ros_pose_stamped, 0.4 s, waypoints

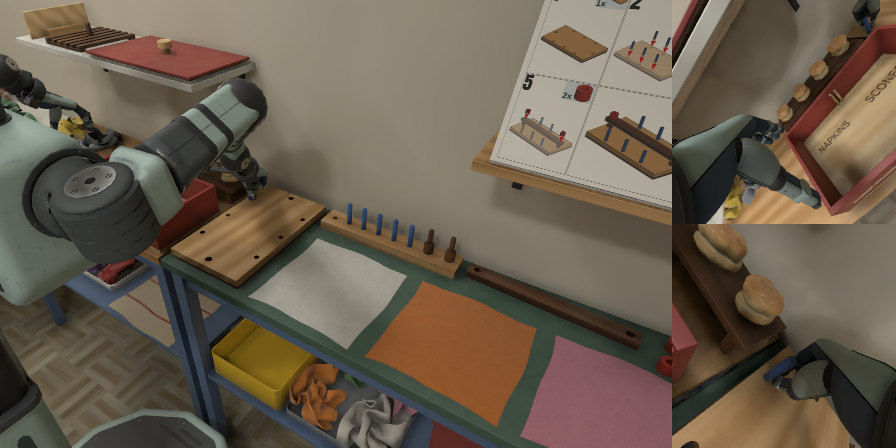R 590 49 41, 2 6 -100, 97 25 4, 0, tips 11 38 103, 14 44 105, 5 38 53, -8 36 47. L 361 423 208, 0 0 -100, -100 0 0, 81, tips 13 10 103, 18 -89 104, 3 -89 105, -11 -90 102. Base. Camera -165 -699 694, 69 44 -58, 55 -84 2
right_pose: {position: {x: 0.5895, y: 0.0493, z: 0.0408}, orientation: {x: -0.611, y: -0.791, z: -0.032, w: 0.011}}
right_gripper: {position: 0.0000}
right_thumb: {thumb_x: 0.0105, thumb_y: 0.0385, thumb_z: 0.1029}
right_index: {index_x: 0.0138, index_y: 0.0445, index_z: 0.1045}
right_middle: {middle_x: 0.0051, middle_y: 0.0378, middle_z: 0.0526}
right_ring: {ring_x: -0.0083, ring_y: 0.0357, ring_z: 0.0471}
left_pose: {position: {x: 0.3609, y: 0.4228, z: 0.2080}, orientation: {x: 0.707, y: -0.707, z: 0.000, w: 0.001}}
left_gripper: {position: 0.0806}
left_thumb: {thumb_x: 0.0126, thumb_y: 0.0103, thumb_z: 0.1033}
left_index: {index_x: 0.0178, index_y: -0.0890, index_z: 0.1043}
left_middle: {middle_x: 0.0034, middle_y: -0.0895, middle_z: 0.1053}
left_ring: {ring_x: -0.0106, ring_y: -0.0901, ring_z: 0.1021}
base: {forward: 0.0000, left: 0.0000, turn_left: 0.000}

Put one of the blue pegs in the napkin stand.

right_pose: {position: {x: 0.5894, y: 0.0491, z: 0.0334}, orientation: {x: -0.610, y: -0.791, z: -0.032, w: 0.011}}
right_thumb: {thumb_x: 0.0152, thumb_y: 0.0549, thumb_z: 0.0952}
right_index: {index_x: 0.0179, index_y: 0.0278, index_z: 0.0965}
right_middle: {middle_x: 0.0050, middle_y: 0.0378, middle_z: 0.0523}
right_ring: {ring_x: -0.0083, ring_y: 0.0357, ring_z: 0.0472}
left_pose: {position: {x: 0.3609, y: 0.4230, z: 0.2079}, orientation: {x: 0.707, y: -0.707, z: 0.000, w: 0.001}}
